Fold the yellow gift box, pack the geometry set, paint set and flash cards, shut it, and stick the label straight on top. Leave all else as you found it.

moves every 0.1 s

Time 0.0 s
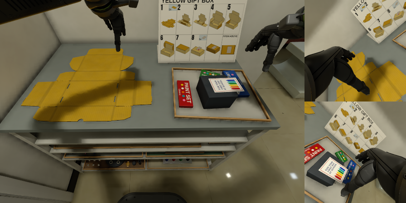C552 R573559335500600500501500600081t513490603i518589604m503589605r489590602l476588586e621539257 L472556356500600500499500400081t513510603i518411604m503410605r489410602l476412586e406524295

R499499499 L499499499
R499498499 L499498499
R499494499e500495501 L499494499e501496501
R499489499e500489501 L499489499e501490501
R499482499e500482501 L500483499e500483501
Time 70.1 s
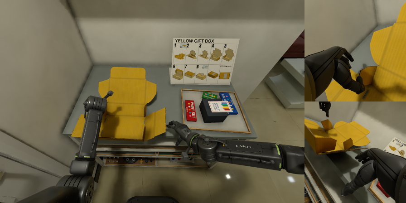C552 R522658322467592522464466587081t512489603i518588604m504590605r490590602l477586587e607590268 L426648361507594533586511450030t513490591i513431592m506463562r492466555l482468550e439625260

L499531508e498497508
L500519504e493498504
L499509501e493499502
Le497499500
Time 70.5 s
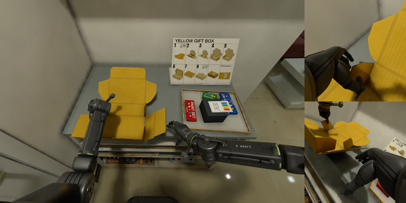C552 R522658322467592521464467587081t512489603i518588604m504590605r490590602l477586587e607590268 L425658364507594534589510456030t513490591i513431592m506463562r492466555l482468550e438624262

hold
hold
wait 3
R500499498 L499499498
hold
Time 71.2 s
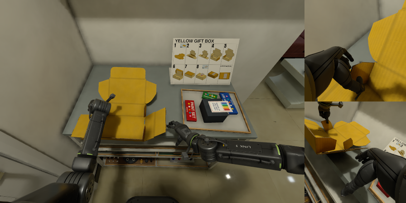C552 R522658322467592521464467587081t512489603i518588604m504590605r490590602l477586587e607590268 L425658363507594534589510456030t513490591i513431592m506463562r492466555l482468550e438624262

R500499498
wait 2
Lt500497500i500505500
hold
Lt500496499i500505499
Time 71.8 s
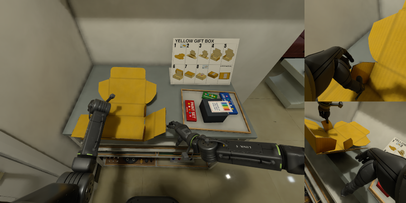C552 R522658322467592521464467587081t512489603i518588604m504590605r490590602l477586587e607590268 L425658363507594534589510456027t513488591i513435592m506463562r492466555l482468550e438624262

Lt501495499i501505499
Li501505500
Lt500497500i500505500
Li500504500
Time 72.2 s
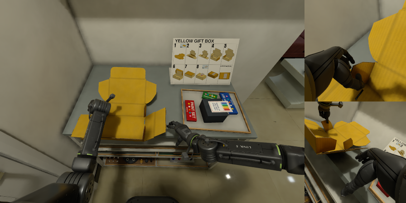C552 R522658322467592522464467587081t512489603i518588604m504590605r490590602l477586587e607590268 L425658363507594534589510456020t514484590i514440591m506463562r492466555l482468550e438624262

Lt500498500i500505500
Lt501497500i501505500
Lt501496500i501505500
Lt501496500i501505500
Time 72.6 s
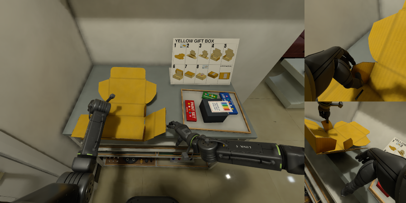C552 R522658322467592522464467587081t512489603i518588604m504590605r490590602l477586587e607590268 L425658363507594534589510456013t514480590i515446591m506463562r492466555l482468550e438624262

Lt500496500i500505500
Lt500496500i500505500
Lt500496500i500505500
Lt500496500i500505500
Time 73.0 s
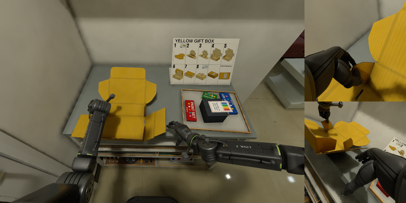C552 R522658322467592522464467587081t512489603i518588604m504590605r490590602l477586587e607590268 L425658363507594534589510456005t515476591i515452592m506463562r492466555l482468550e438624262

Lt500496500i501505500
Lt500496500i501504500
Lt500496500
Lt500500499i500501500
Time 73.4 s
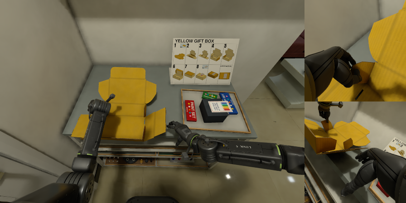C552 R522658322467592522464467587081t512489603i518588604m504590605r490590602l477586587e607590268 L425658363507594534589510456000t515472591i516456592m506463562r492466555l482468550e438624262

Lt501491495i502509494m500500499r500500499l501499499
Lt503481488i504517485m500500497r500500497l501500498
Lt504475482i506521479
L502501492502500500500m500500497l500500498e496502492
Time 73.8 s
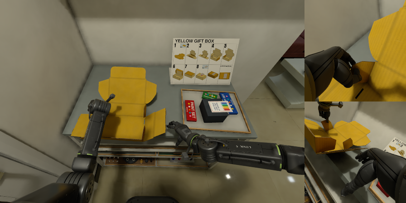C552 R522658322467592521464467587081t512489603i518588604m504590605r490590602l477586587e607590268 L425658363507594534589509456000t515471590i516458591m506463560r492466553l483467548e438624262

L506505479504498498500t503474481i506522478m500500497r499500498l500500498e488506478
L509511467507497497500r499500498e480508466
L509517461508497496500i506522479m500500497r500500498l501499498e475508461
L508524464507497496500r500500498e479505464
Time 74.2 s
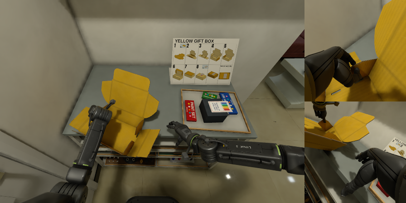C552 R522658322467592522464466587081t512489603i518588604m504590605r490590602l477586587e606590268 L427660356508591540591510459000t516469590i516458591m506463556r492466551l482467546e432627253

L505527472505498497500e488504472
L504524482503498498500t502476481m500500498r500500498l500500498e496503482
L502516491e500502491
hold
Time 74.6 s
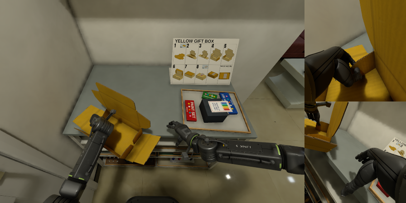C552 R522658322467592522464466587081t512489603i518588604m504590605r490590602l477586587e606590268 L429666349510588546592510462000t517469590i516458591m506463554r492466549l482466544e429628246

Lt502476481m500499499r500499499l500499499
R499499499
hold
R499495499 Lt501477483i506521481r499499499l500499499
R501477495 Lt501479485i505520483
